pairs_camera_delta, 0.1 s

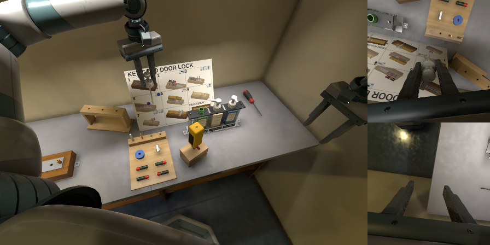R 464 31 539, 0 62 78, -26 -76 60, 68. L -137 -156 599, -1 62 78, -81 45 -37, 33. Base. Camera 662, 0 -62 -78

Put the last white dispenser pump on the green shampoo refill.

R: position x=+0 y=+0 z=+0 rotation rx=+0.0 ry=-0.1 rz=+0.0 | L: position x=+70 y=+1 z=-8 rotation rx=-0.1 ry=-0.9 rz=-1.9 grip=-9 | base forward=+0 left=+0 turn_left=+0.0
